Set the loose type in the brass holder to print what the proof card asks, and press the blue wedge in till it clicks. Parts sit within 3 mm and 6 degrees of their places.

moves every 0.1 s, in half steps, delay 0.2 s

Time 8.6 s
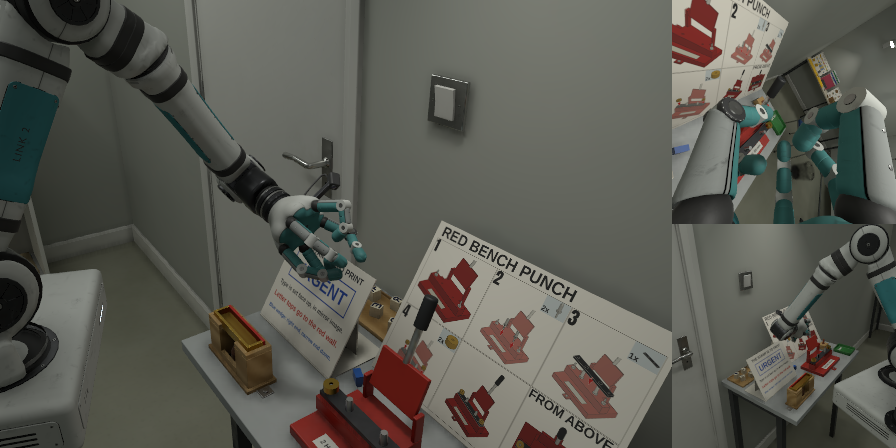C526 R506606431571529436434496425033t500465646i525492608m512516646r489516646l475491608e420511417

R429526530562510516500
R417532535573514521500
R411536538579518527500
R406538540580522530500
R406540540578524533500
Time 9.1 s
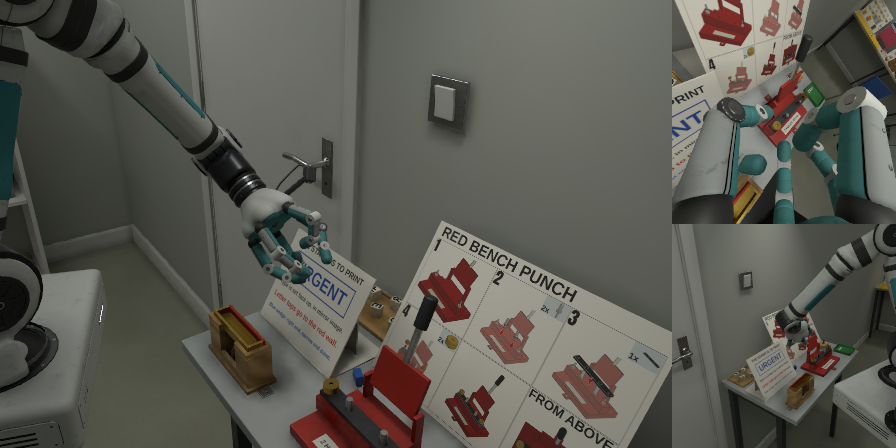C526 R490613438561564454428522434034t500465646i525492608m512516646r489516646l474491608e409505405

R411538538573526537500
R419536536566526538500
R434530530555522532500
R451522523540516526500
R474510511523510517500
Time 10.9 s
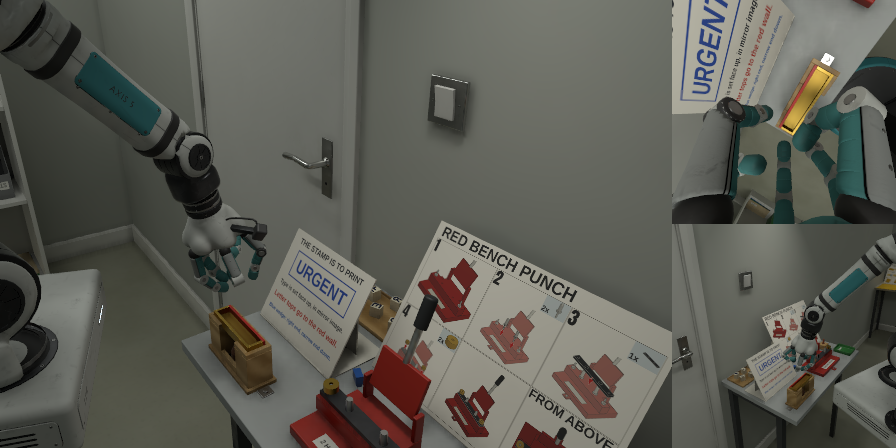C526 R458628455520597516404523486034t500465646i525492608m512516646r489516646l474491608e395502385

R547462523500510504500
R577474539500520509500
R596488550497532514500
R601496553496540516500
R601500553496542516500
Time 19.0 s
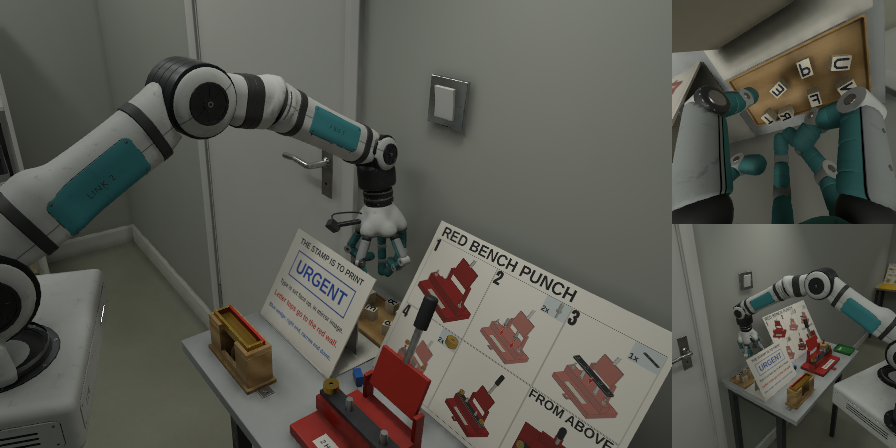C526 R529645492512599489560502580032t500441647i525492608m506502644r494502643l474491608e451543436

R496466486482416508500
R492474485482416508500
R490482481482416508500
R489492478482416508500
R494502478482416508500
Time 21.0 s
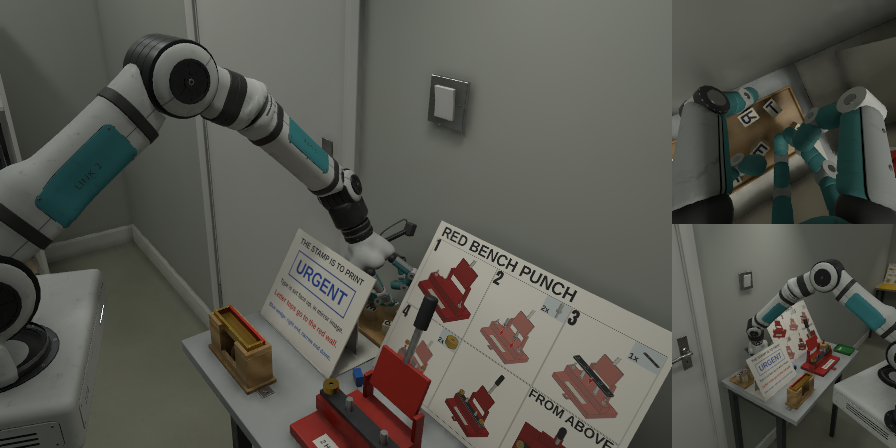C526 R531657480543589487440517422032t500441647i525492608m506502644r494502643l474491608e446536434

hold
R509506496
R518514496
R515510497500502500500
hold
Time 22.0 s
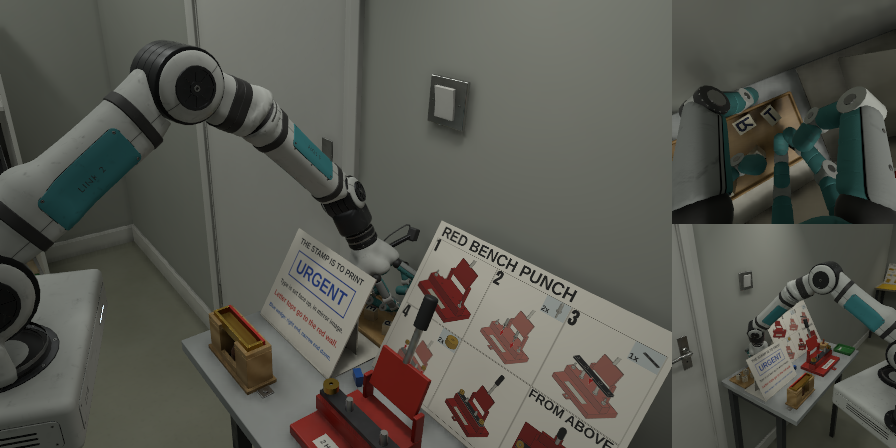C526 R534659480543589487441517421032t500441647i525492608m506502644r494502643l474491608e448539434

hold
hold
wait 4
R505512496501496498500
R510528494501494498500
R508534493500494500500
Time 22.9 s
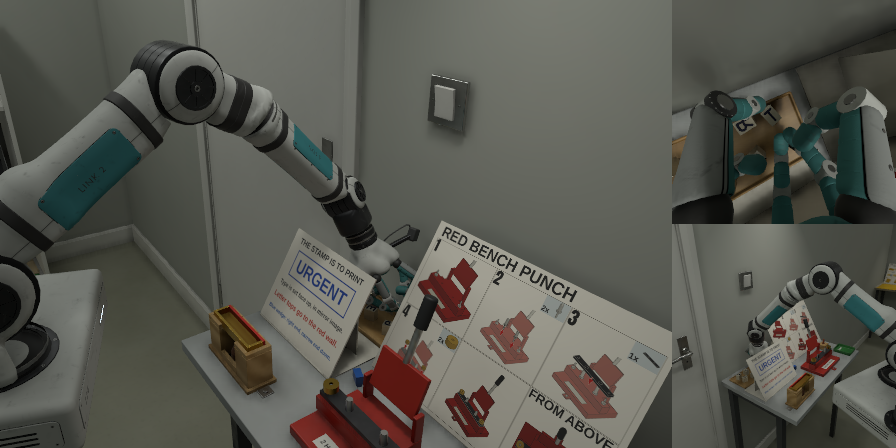C526 R534659480543589487441517421024t500453647i525492608m506502644r494502643l474491608e448539434

R504528497
R501514498
hold
Rm493499497
Rm494499497
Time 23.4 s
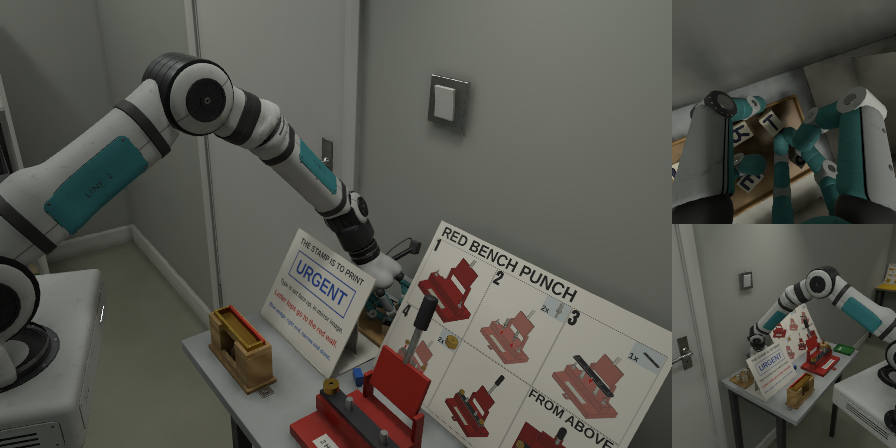C526 R536666480544589488444517419024t500453647i525492608m506502644r494502643l474491608e451543435

Rt500511500m493497495r508496495
Rm492496494r509495494
Rt500512500m492495494
Rt500507500m492496494r508496494
Rt500510499
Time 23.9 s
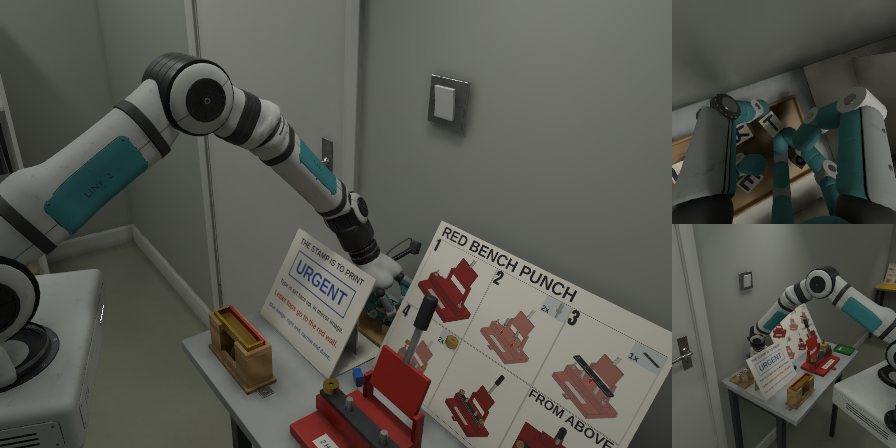C526 R536666479544589489445517419018t500460647i525492608m506500642r494500642l474491608e451543435

Rt500514497m491496494
Rt500517495r509496494
Rt500517493
hold
Rt500513494
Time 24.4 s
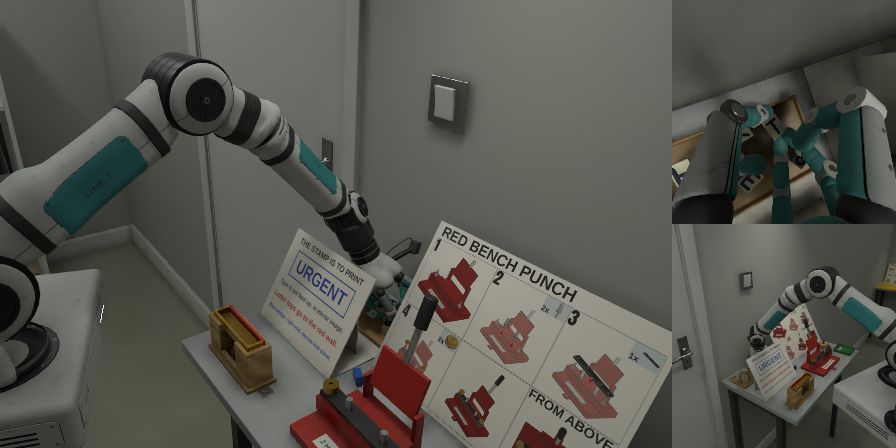C526 R536666480544589489445517419014t500466648i525492608m505501642r494501642l474491608e451543435

Rt500512494r508494493
Rt500511495
R499500497t500510495
R499496497t500510495
R496478498501504498500
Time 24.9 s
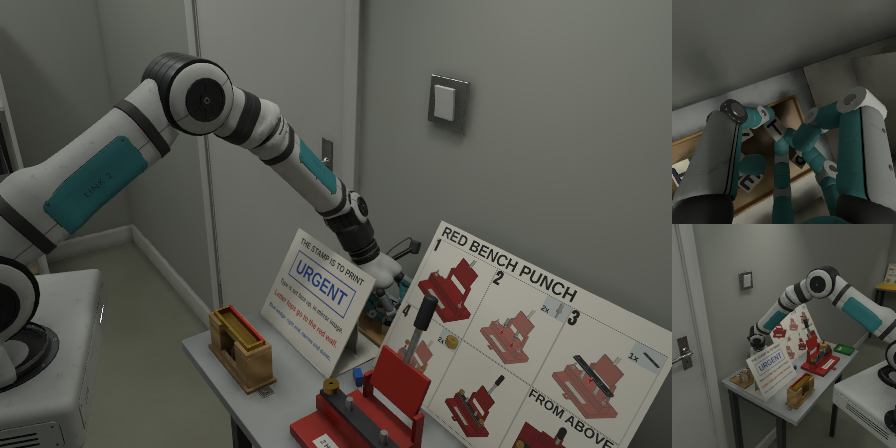C526 R536666479544589489445517419014t500467647i525492608m506502643r494503643l474491608e451543435

R496456500504510497500
R490428501506522497500
R483412502507534499500t500511496
R472402505504536505500t500511497
R461402504500530509500
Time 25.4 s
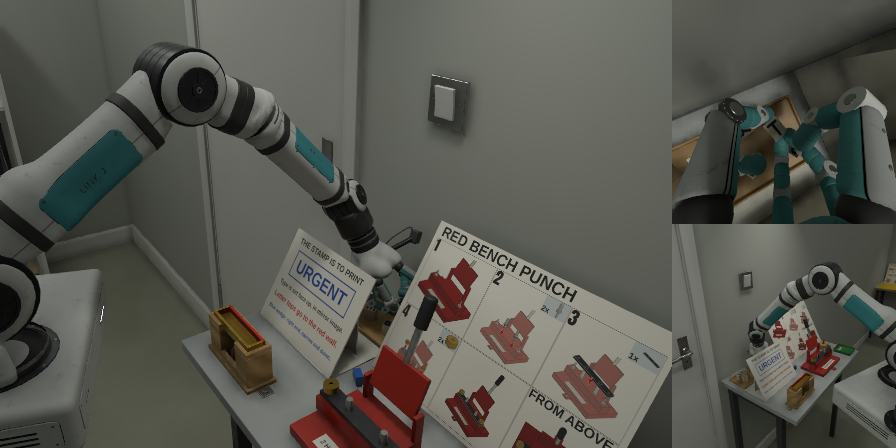C526 R535658480545589487438520424014t500467646i525492608m505502643r494502642l474491608e448538434

R452404501499524511500t500512497
R442408494497518510500t500512497
R432416486495512504500
R425424480t500511495
R415438476496502498500
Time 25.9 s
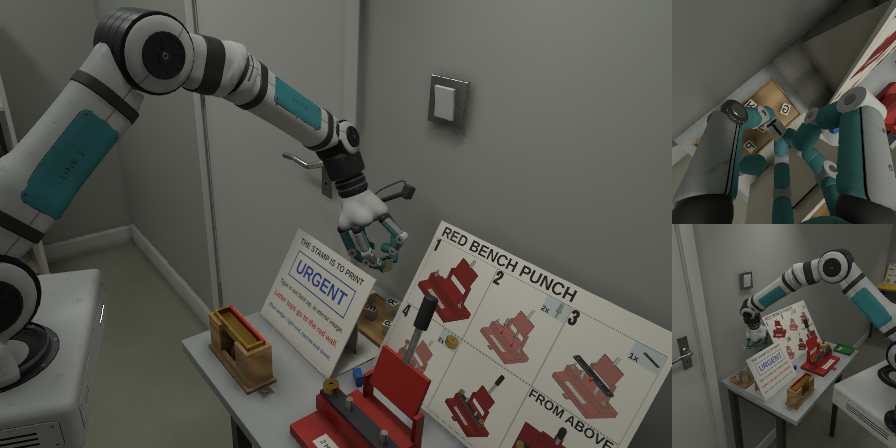C526 R523632480534591478420516443014t500468647i525492608m505502643r494503643l474491608e439527430

R409454471495502497500t500508495
R405480469493500501500t500507495
R402506467493498505500
R403526465491496509500
R405536466492496511500t500509497
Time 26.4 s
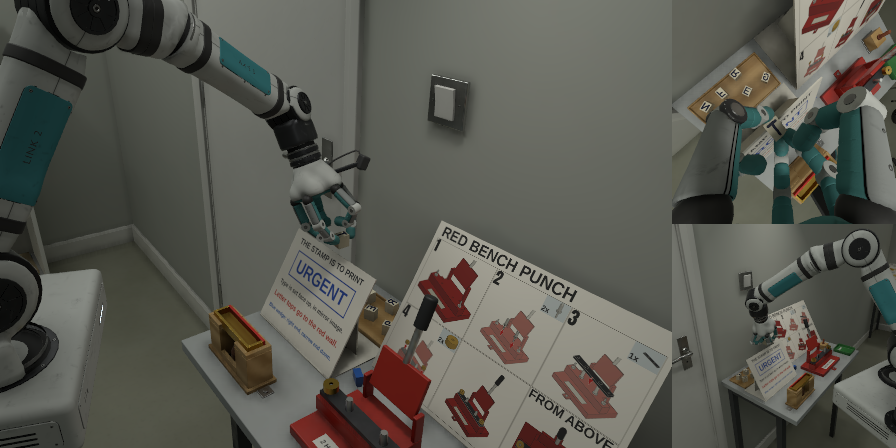C526 R503618475535590474418516445014t500467647i525492608m505502643r494503642l474491608e423513420

R408540468491496513500t500510498
R408540468491496513500t500511499
R409542466491496513500
R411542467492496514500t500511498
R414540469492496514500t500511496
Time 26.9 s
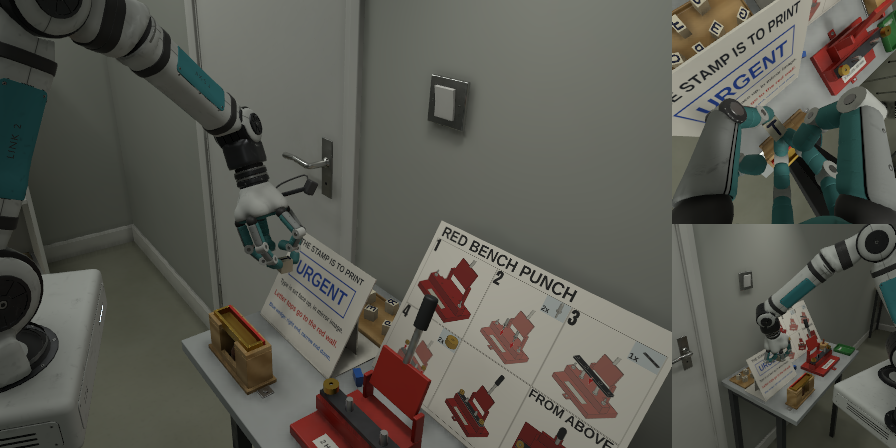C526 R474628465528590467420503440014t500467647i525492608m505502642r494502642l474491608e414510417

R421538473493498512500t500511495
R441532479495498509500t500508495
R460526485496500507500t500506496
R481514492t500505496
Rt500506496
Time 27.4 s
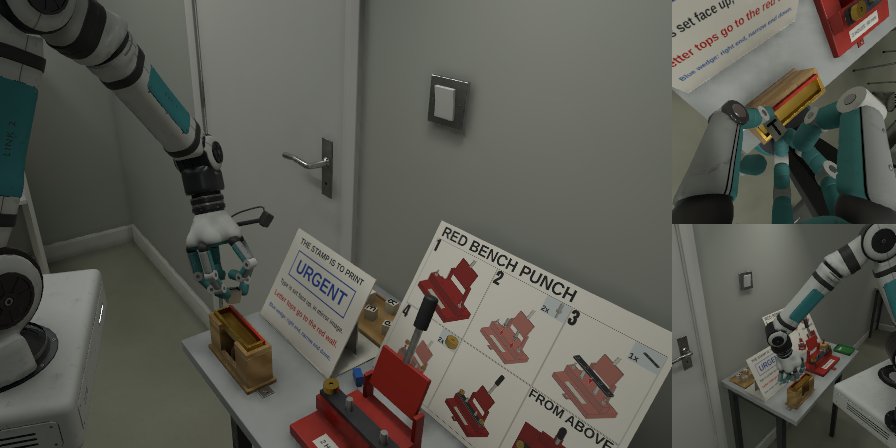C526 R453639458520590462422491438014t500467647i525492608m505502642r494503642l474491608e410509418

R499498497t500507496
Rt500509496
Rt500511497
Rt500512498
R501504498t500511499
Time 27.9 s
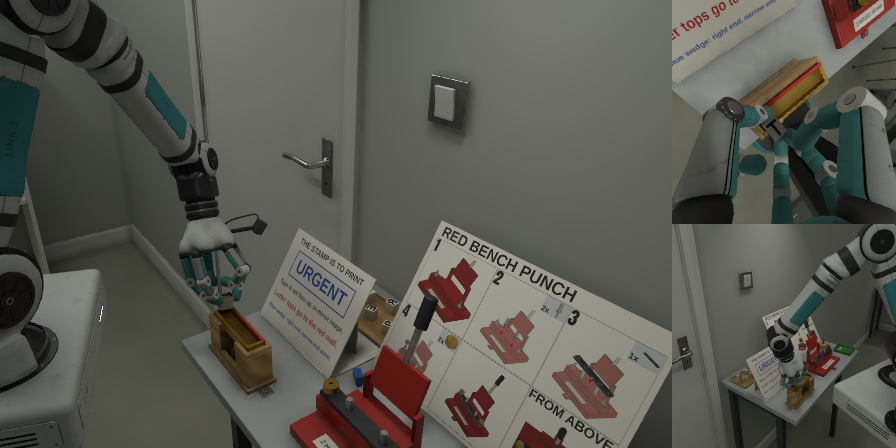C526 R450641457518590461422489438015t500466646i525492608m505502642r494502642l474491608e410509419

R501514498t500511499
R501514498503500499500t500512497
R503510499t500512496
R503506499t500510495
R504506502t500507496
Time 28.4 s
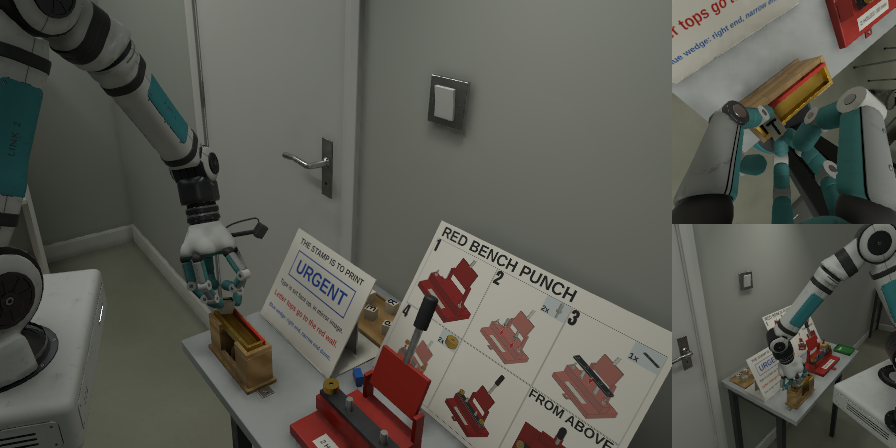C526 R450643457518590461422489438014t500467649i525492608m505502642r493502642l474491608e411510420

R500506500504500493500t500504496
R494508494511500483500t500504496
R491508495516500479500t500504496
R491506495519500478500t500506496
R492502498513500484500t500508497
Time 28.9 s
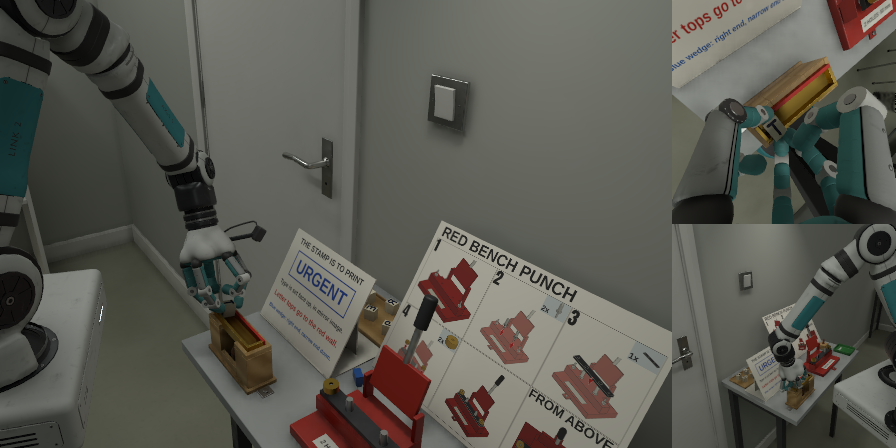C526 R451645457522591463422494438015t500467647i525492608m505502642r494503642l474491608e410510420

R495500502t500511498
R496498503t500510500m492494493
R497498501t500509500
R498498499t500510499
R498498499t500511497
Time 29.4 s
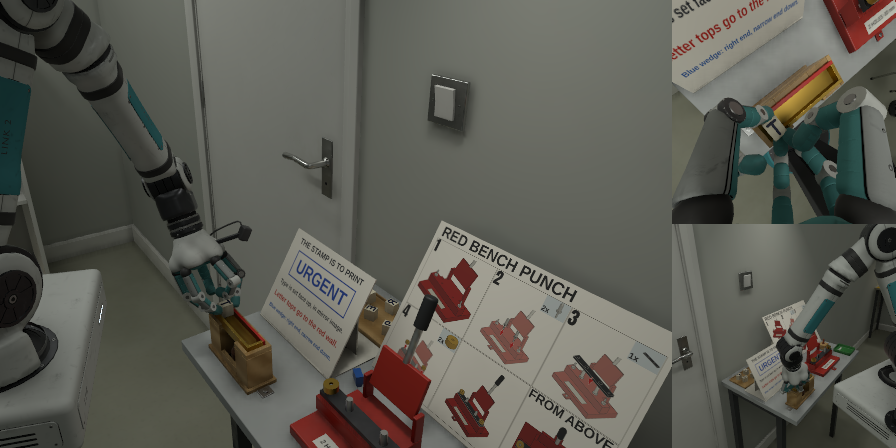C526 R449647458533590473422510438014t500466646i525492608m505502642r494502642l474491608e407509418

Rt500512495r509494493
Rt500511495
Rt500508495
Rt500493498m500506501r499507502
Rt500494497
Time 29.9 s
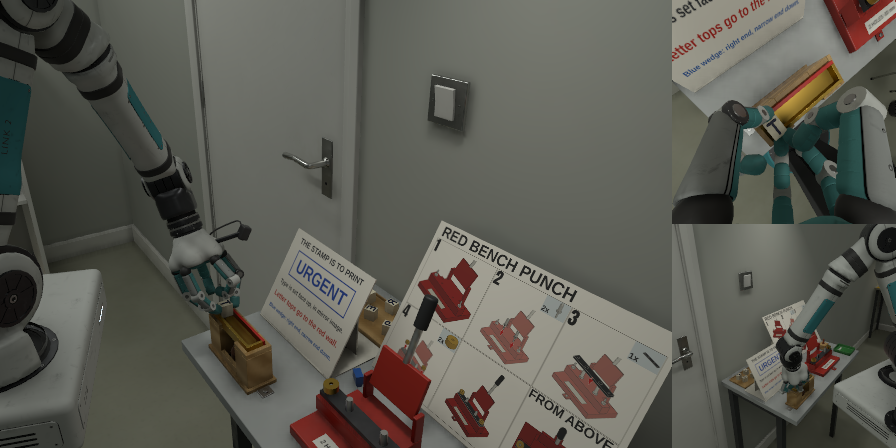C526 R449647458533590473422510438014t500467648i525492608m506502642r494502642l474491608e407509418

Rt500492498m501507502r499507502
Rt500487500m502507502r498507502
Rt500490502m503507502r497507502
Rt500494502m504506502r497507502
Rt500500501m504505502r496507502
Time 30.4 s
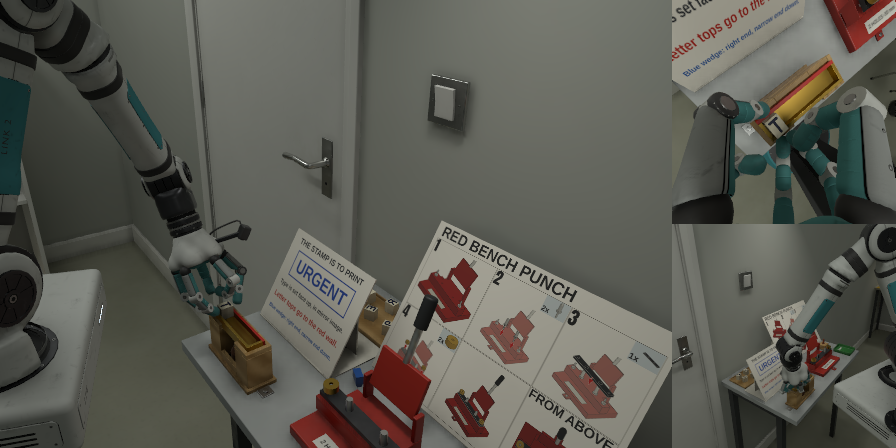C526 R449647458533590473422510438028t500457645i525492608m507509644r493509644l474491608e407509418

Rr497504502
hold
Rt500501500
hold
Rr500499500
hold
R499492497501502498500
R498474499505512498500
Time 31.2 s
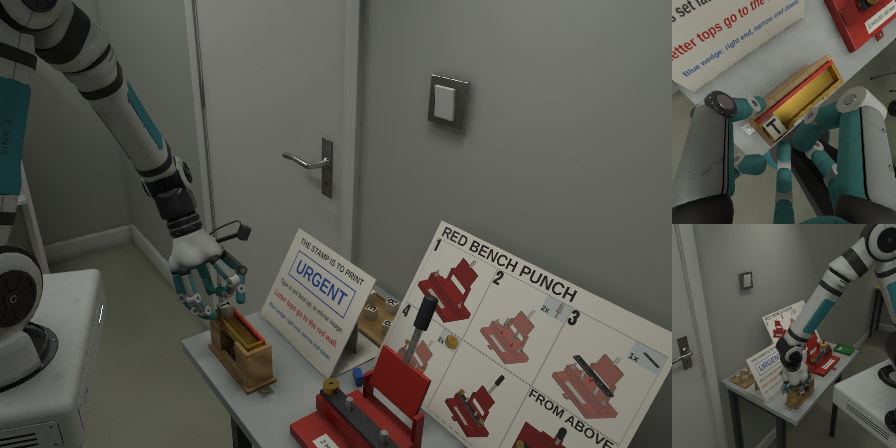C526 R449647458533590473422510438043t500453647i525492608m512516646r488517647l474491608e407509418

R501458503512528495500
R515450510520548493500
R529452522528566490500
R547458535532576488500
R558464543530578487500
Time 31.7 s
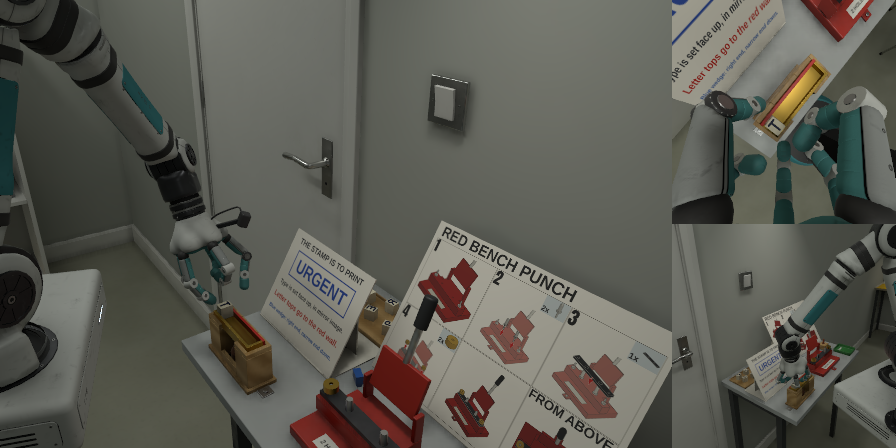C526 R451638460530592475409520464042t500453647i525492608m512516646r488516647l474491608e406506412

R562468545530580487500
R562470545530580487500
R561470542529582488500
R561470542528582490500
R563472543527582492500
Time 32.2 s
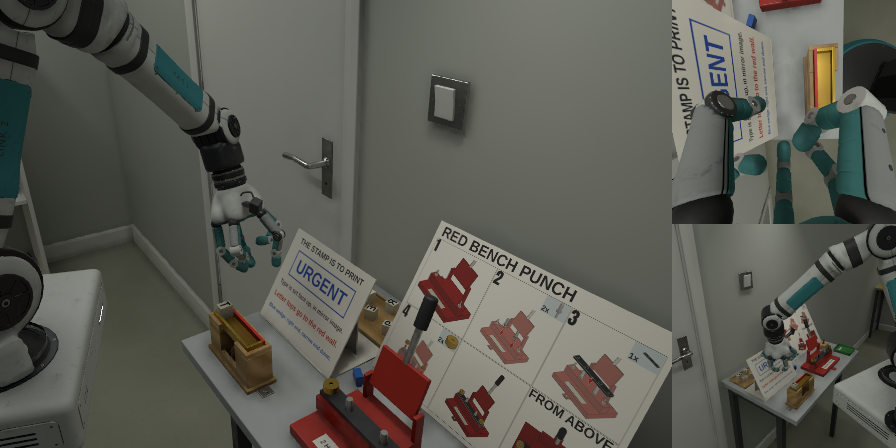C526 R467629473524595481415530543042t500453647i525492608m512516646r488516647l474491608e410507413

R564472546527582492500
R564474546526582494500
R562476545525584495500
R564480546523584496500
R565484544523584496500
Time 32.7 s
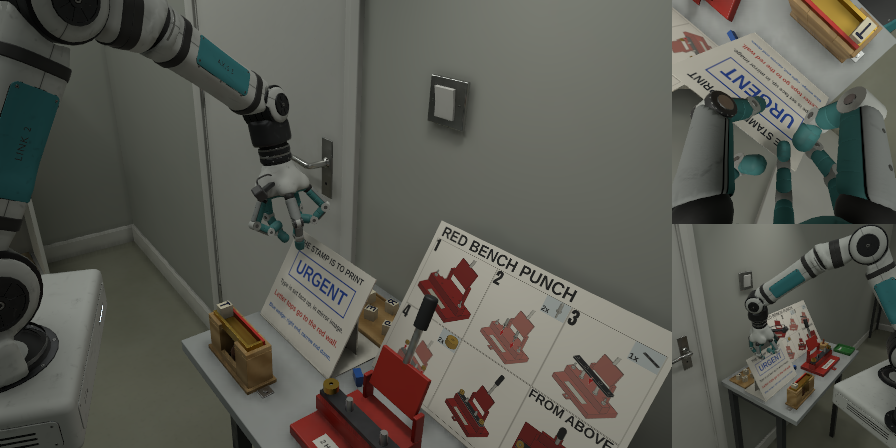C526 R484622486518598488475516595042t500453647i525492608m512516646r488516647l474491608e419512419

R564490546522584498500
R563498543522584498500
R558510540522586498500
R551522537522586498500
R541534529522584498500
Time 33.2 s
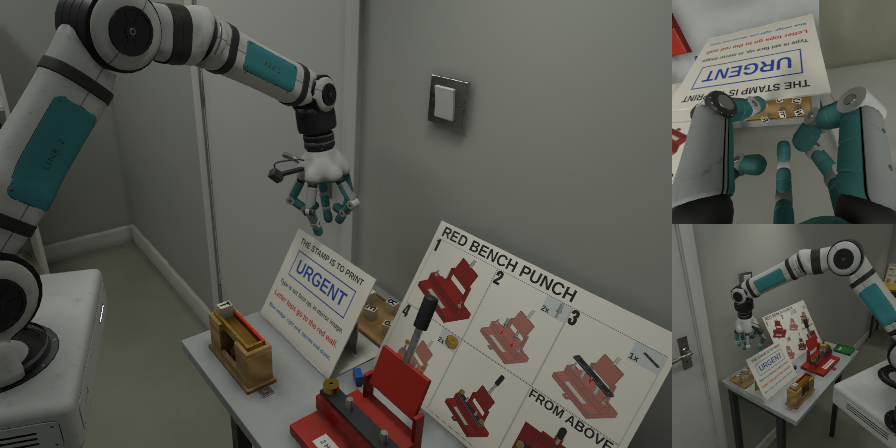C526 R500619498513599494546499589042t500453647i525492608m512516646r488516647l474491608e431521428

R533546523523584499500
R525556516525584500500
R518564512527584501500
R512568507526584503500
R506568501527582505500
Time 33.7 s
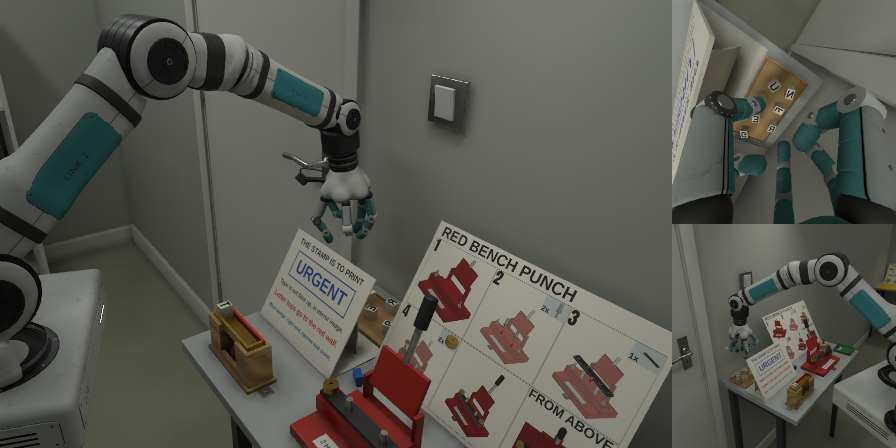C526 R512630506513599504596487526042t500453647i525492608m512516646r488516647l474491608e440531434

R503564499527578505500
R501556498524570506500
R499542497518554505500
R499528497513536505500
R498512499508518502500
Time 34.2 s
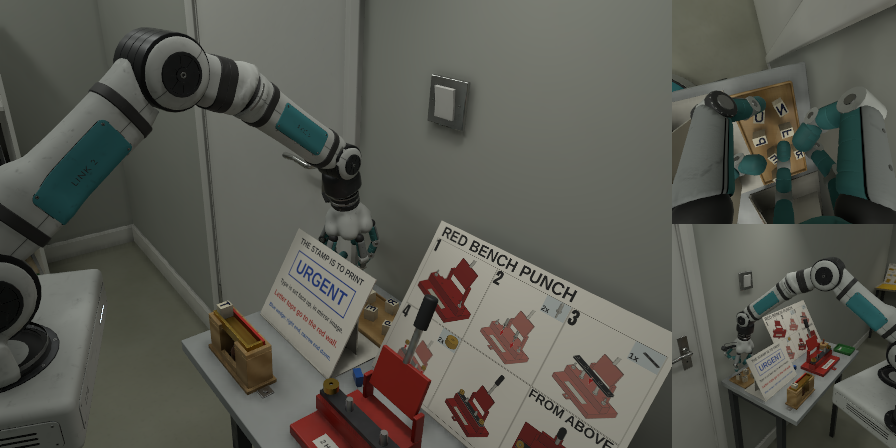C526 R514650508516597517584496446042t500453647i525492608m512516646r488516647l474491608e443535435

hold
hold
Rt500504500
Rt500512500
Rt500512500
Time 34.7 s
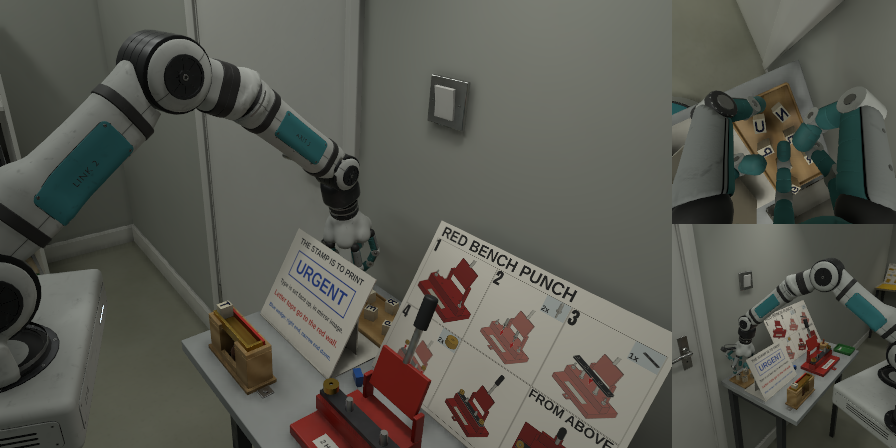C526 R514653508517597520577500436042t500453647i525492608m512516646r488516647l474491608e444536435

hold
hold
hold
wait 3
R504512502
R506528506
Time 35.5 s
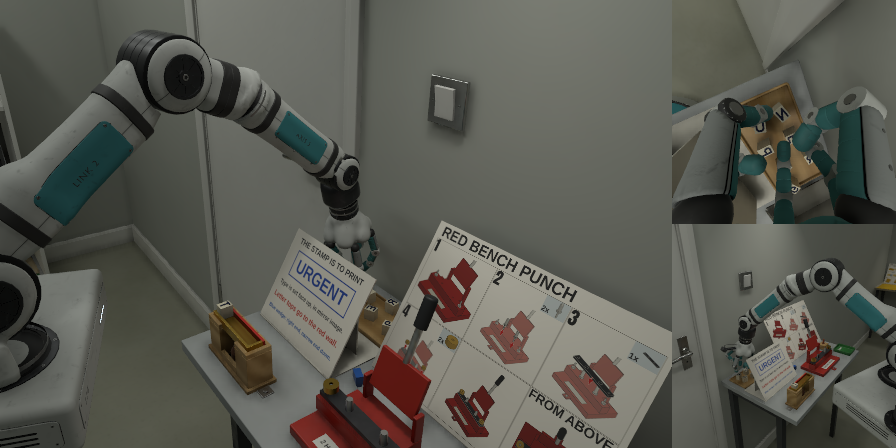C526 R514653508517597520577500436034t500465647i525492608m512516646r488516647l474491608e444536435

R508538507
R507534508
R504532505
R502528501
R499516497
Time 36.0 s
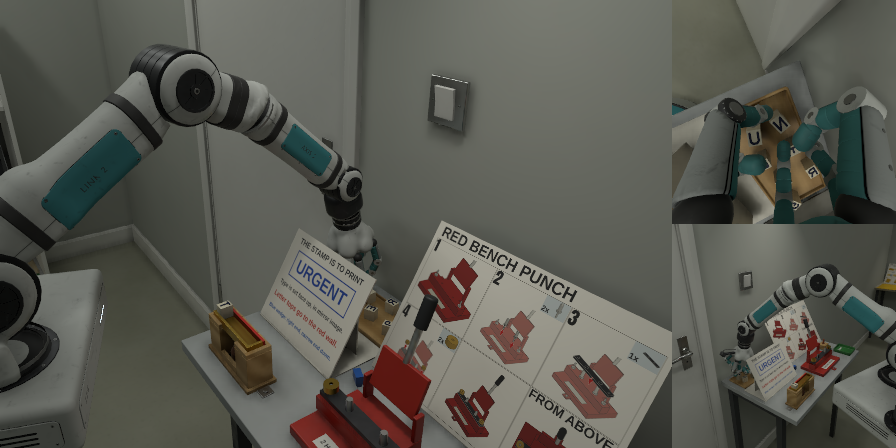C526 R516660510517597519577500436034t500465647i525492608m512516646r488516647l474491608e447541438

hold
hold
hold
Rt500506502m497496500r503496500
Rt500509501
Rt500509500m497496500r503496500
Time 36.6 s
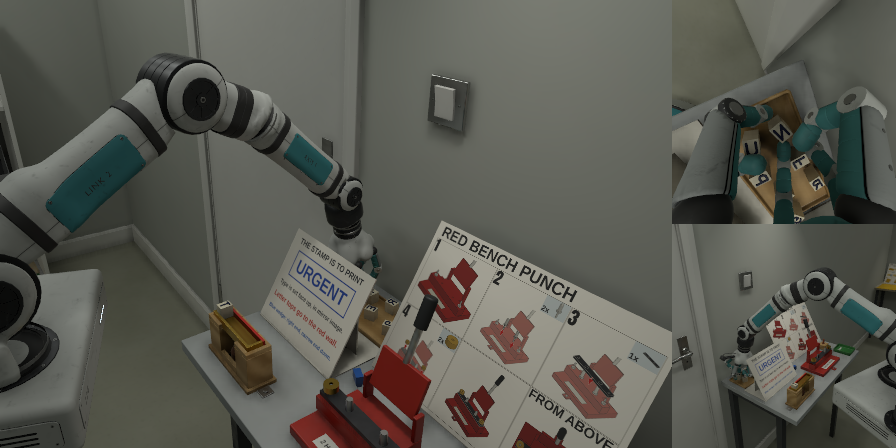C526 R516665511517597520577500436034t500465647i525492608m512516646r488516647l474491608e448544439

Rt500509500m496495499r504495498
Rt500509499m496495498r505494498
Rt500509499m496494498r505494497
Rt500509499m495493497r505493497
Rt500509499r505492496
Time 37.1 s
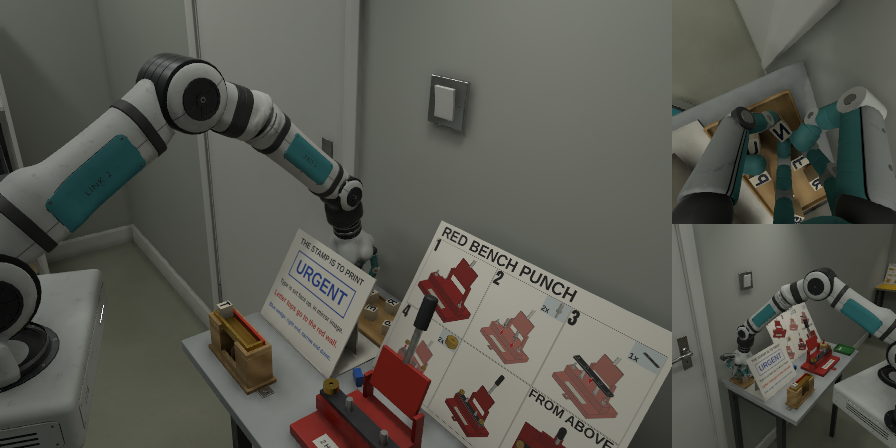C526 R516664511517597520577500436020t500475649i525492608m508512647r492512647l474491608e448544439

Rt500509499
Rt500512497r504493496
Rm497494496
hold
R499498497498498499500
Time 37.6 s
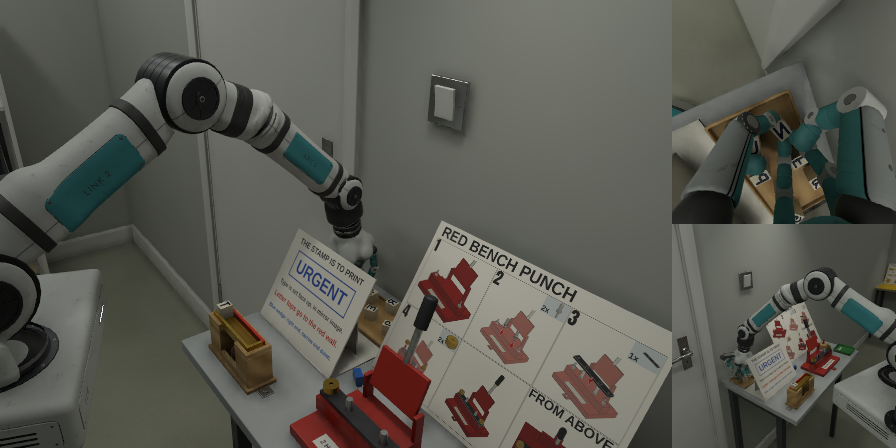C526 R516664511517597520577500436018t500476652i525492608m507511648r493511647l474491608e448543439

R499480497498496499500
R498454495497492501500
R496422491493480505500
R493402487490466510500
R493392483487458516500
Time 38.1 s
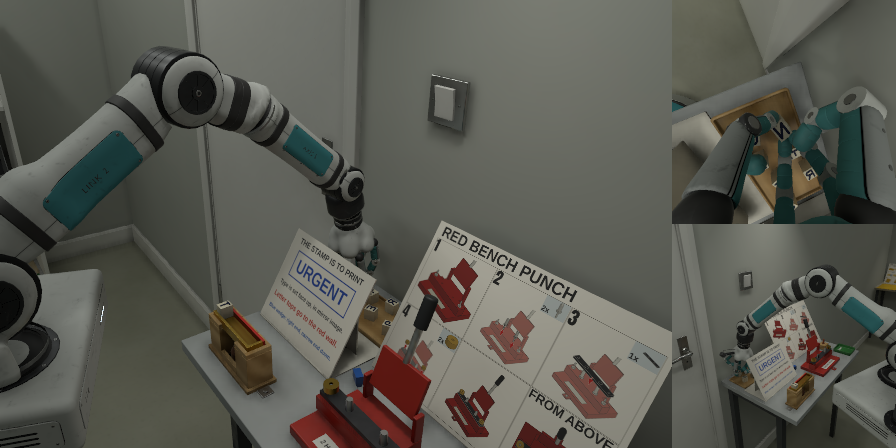C526 R516660510516597519579499439018t500477652i525492608m508512647r493512648l474491608e447541438

R491390479487456520500
R474396468492458519500
R457406454499462515500
R444412444504464509500
R438424439509464505500
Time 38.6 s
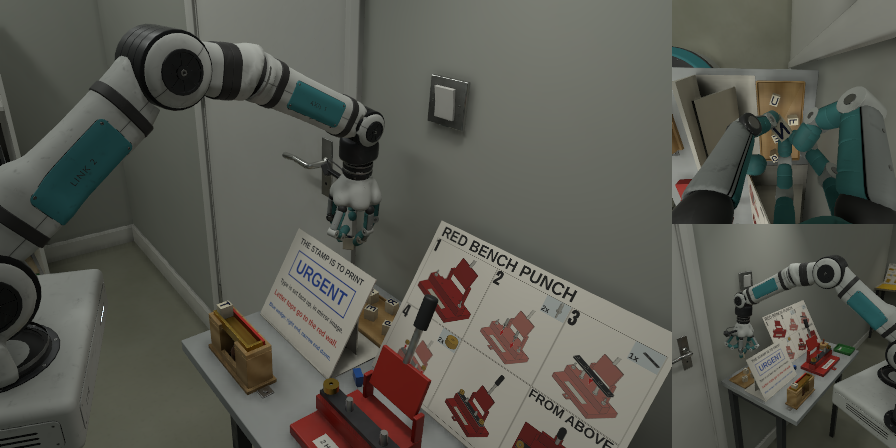C526 R511630504495599512597508475018t500477652i525492608m508512647r493512648l474491608e445533432

R427450433512462500500
R419476427511462497500
R418506426510464494500
R419528427511464492500
R421542427510466490500
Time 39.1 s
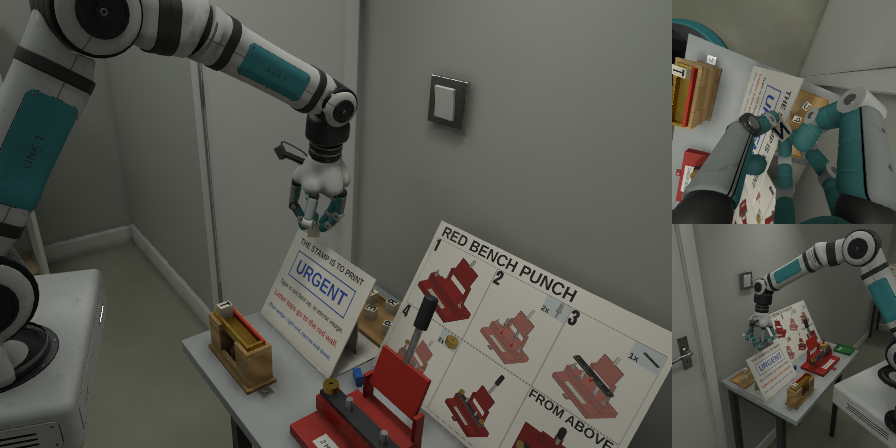C526 R494617489490598518599509507018t500477652i525492608m508512647r493512648l474491608e430515416

R423546428508466489500
R422546430508466489500
R424546431508468489500
R427546433508470489500
R433544439508472489500
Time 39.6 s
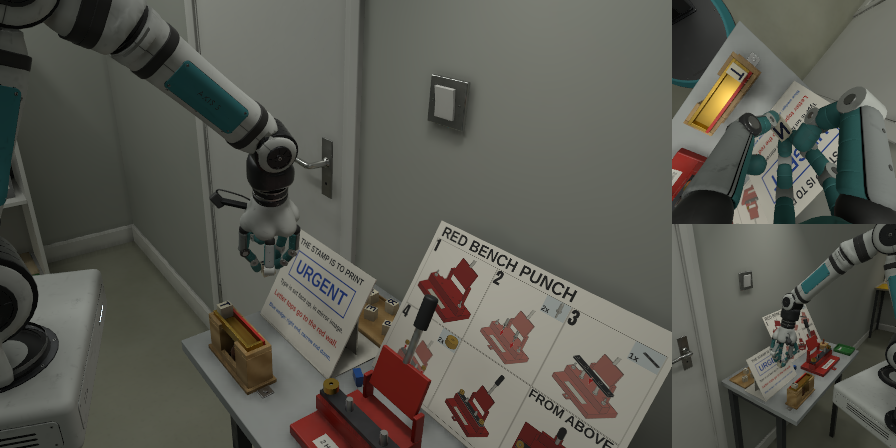C526 R471629468494597525591495542018t500477652i525492608m508512647r493512648l474491608e415506402

R448538453505480491500
R466530470503486495500
R483516486
hold
R499498497
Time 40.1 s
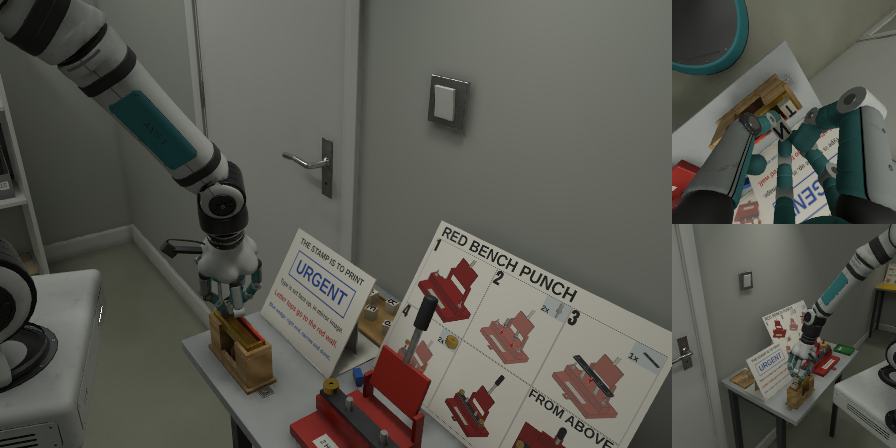C526 R457640456496596529580485558018t500477652i525492608m508512647r493512648l474491608e407503395

hold
R499500497
R499506497501498498500
R497510496
R497510496501498498500
R496508495
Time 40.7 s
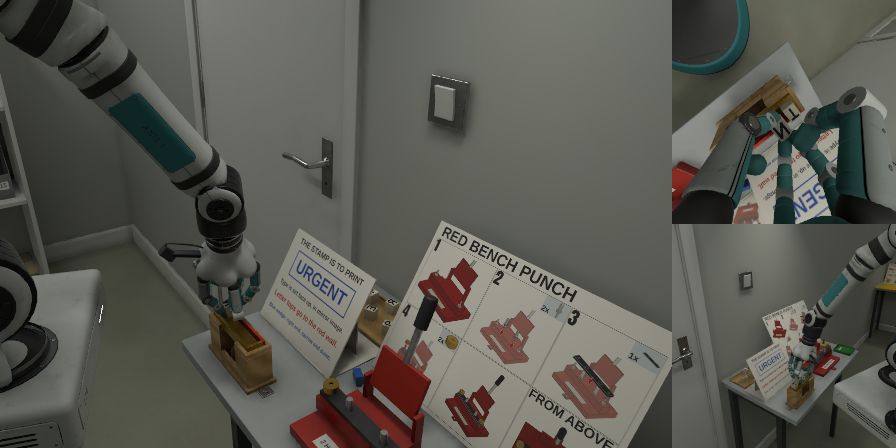C526 R457641456496595530579485559018t500477652i525492608m508512647r493512648l474491608e408503395

R496506495
R497504496499500502500
R502506501493500508500
R506508506489500517500
R508508507484500521500
